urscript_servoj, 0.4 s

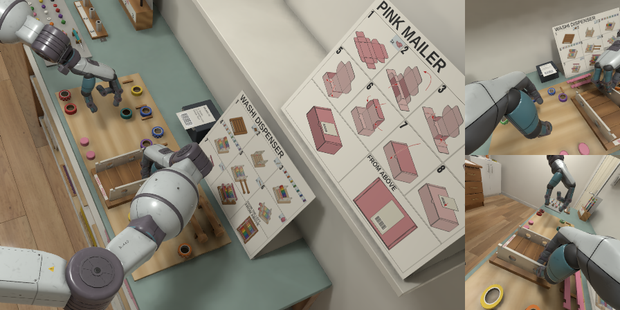R joints 95 27 -85 67 117 -67 -60, 768 -19 74, -20 5 -98, -3 100 5, 0, tips 22 46 153, 30 66 155, 6 66 154. L joints 104 65 -97 113 53 -44 71, 721 241 152, 1 -31 -95, -100 -3 0, 31, tips 21 -23 153, 22 -94 155, 9 -54 93. Torso joints 476. Base. Camera 403 -839 1388, 39 48 -79, 88 -45 16
servoj([1.6551, 0.4698, -1.4773, 1.1613, 2.0406, -1.1682, -1.0513]) # right
rq_move(255) # right
set_thumb([0.022, 0.046, 0.153]) # right
set_index([0.030, 0.066, 0.155]) # right
set_middle([0.006, 0.066, 0.154]) # right
servoj([1.8149, 1.1275, -1.6853, 1.9636, 0.9334, -0.7676, 1.2335]) # left
rq_move(188) # left
set_thumb([0.021, -0.023, 0.153]) # left
set_index([0.022, -0.094, 0.155]) # left
set_middle([0.009, -0.054, 0.093]) # left
set_torso([0.476])
set_base([0.000, 0.000, 0.0000])

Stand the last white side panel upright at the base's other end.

servoj([1.6386, 0.4992, -1.4677, 1.2126, 2.0221, -1.1187, -1.0654]) # right
set_thumb([0.026, 0.067, 0.146]) # right
set_index([0.029, 0.051, 0.148]) # right
set_middle([0.006, 0.059, 0.151]) # right
rq_move(189) # left
set_base([0.000, 0.000, 0.0001])
